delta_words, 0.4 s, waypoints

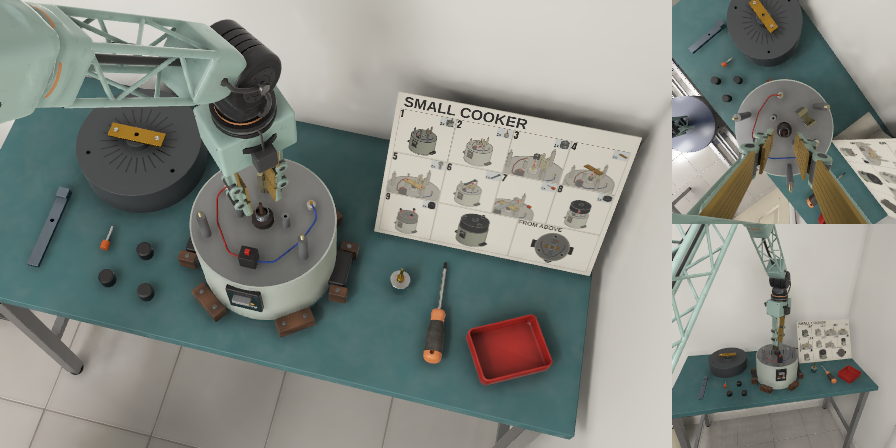R -123 1133 606, 0 100 0, 86 0 52, 40. Base. Camera 2141, 0 90 44, 100 0 0

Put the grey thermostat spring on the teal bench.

R down 57 tipaway 0 B500500500
